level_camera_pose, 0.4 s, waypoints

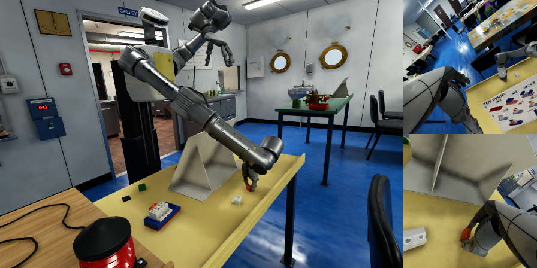R 172 455 763, -1 100 3, -31 -3 95, 14, tips 15 28 134, 17 69 135, 7 47 75, -11 43 66. L 81 -65 1039, -7 99 8, -86 -10 51, 104, tips 9 10 133, 25 -112 135, 6 -113 135, -11 -113 131. Base. Camera 477, -2 27 96, 100 8 0
R543614441499600503469497595014t500500500i500500500m500500500r500500500 L520484510493599508414490551104t500500500i500500500m500500500r500500500 B500500500

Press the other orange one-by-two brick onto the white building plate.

R543614441499600503469497595000t504534487i505468485m500500495r500501495
